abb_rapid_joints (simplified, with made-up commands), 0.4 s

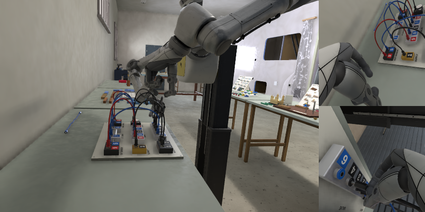R joints 54 49 -109 123 -76 7 39, 252 11 94, 34 74 -58, -93 35 -10, 0, tips 18 43 123, 19 57 125, 7 49 67, -11 47 60. L joints 80 135 -116 113 -35 47 94, 312 540 304, 0 0 -100, -71 70 0, 12, tips 16 -30 122, 18 -71 124, 7 -47 80, -11 -43 71. Torso joints 862. Base. Camera 418 1174 400, -16 -97 -20, -99 15 5
T_ROB_R: MoveAbsJ [54.2,49.3,-109.1,122.7,-75.8,6.9,39.3], v10, fine, tool0;
T_ROB_R: g_MoveTo 0.0;
T_ROB_R: Set_thumb [18.3,42.9,123.3];
T_ROB_R: Set_index [19.3,57.1,124.7];
T_ROB_R: Set_middle [7.3,49.1,67.3];
T_ROB_R: Set_ring [-11.2,47.1,60.2];
T_ROB_L: MoveAbsJ [80.5,134.8,-115.7,112.6,-35.4,47.4,93.9], v10, fine, tool0;
T_ROB_L: g_MoveTo 12.4;
T_ROB_L: Set_thumb [16.4,-30.4,122.2];
T_ROB_L: Set_index [17.7,-71.1,123.7];
T_ROB_L: Set_middle [6.8,-47.0,79.9];
T_ROB_L: Set_ring [-10.8,-43.1,71.1];
Set_torso [861.9];
Set_base [0.0,0.0,0.0];

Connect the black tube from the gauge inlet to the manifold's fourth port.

T_ROB_R: MoveAbsJ [50.6,49.3,-106.8,120.7,-74.5,9.0,35.8], v40, fine, tool0;
T_ROB_R: g_MoveTo 0.4;
T_ROB_R: Set_thumb [21.8,70.1,108.3];
T_ROB_R: Set_index [25.6,32.2,106.7];
T_ROB_R: Set_middle [7.3,49.2,67.4];
T_ROB_R: Set_ring [-11.2,46.5,60.1];
T_ROB_L: MoveAbsJ [80.5,134.8,-115.7,112.5,-35.4,47.4,93.9], v10, fine, tool0;
T_ROB_L: g_MoveTo 12.6;
T_ROB_L: Set_thumb [16.9,-30.3,121.8];
T_ROB_L: Set_index [17.5,-71.4,123.5];
T_ROB_L: Set_middle [6.8,-47.1,80.2];
T_ROB_L: Set_ring [-10.8,-43.5,70.6];
Set_base [-0.1,0.0,0.0];
